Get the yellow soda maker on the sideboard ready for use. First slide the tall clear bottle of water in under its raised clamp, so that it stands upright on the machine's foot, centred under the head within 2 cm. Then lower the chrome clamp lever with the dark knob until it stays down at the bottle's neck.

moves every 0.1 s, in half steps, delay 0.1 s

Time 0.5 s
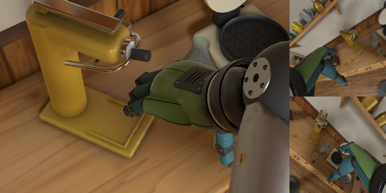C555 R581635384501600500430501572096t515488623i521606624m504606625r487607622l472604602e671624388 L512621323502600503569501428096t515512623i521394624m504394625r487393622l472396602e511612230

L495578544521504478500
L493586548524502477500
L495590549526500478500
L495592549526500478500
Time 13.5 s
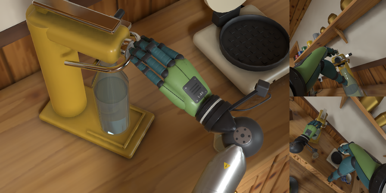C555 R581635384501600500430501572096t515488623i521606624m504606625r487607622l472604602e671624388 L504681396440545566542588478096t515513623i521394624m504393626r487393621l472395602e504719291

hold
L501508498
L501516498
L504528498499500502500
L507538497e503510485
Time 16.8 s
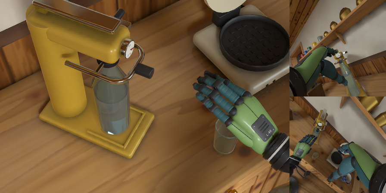C555 R581635384501600500430501572096t515488623i521606624m504606625r487607622l472604602e671624388 L533690381440545566541588477096t515512623i521394624m504394625r487393621l472395602e517731292

hold
hold
hold
hold
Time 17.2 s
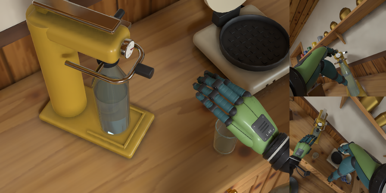C555 R581635384501600500430501572096t515488623i521606624m504606625r487607622l472604602e671624388 L533690381440545566541588478096t515512623i521394624m504394625r487393621l472395602e517731292

done
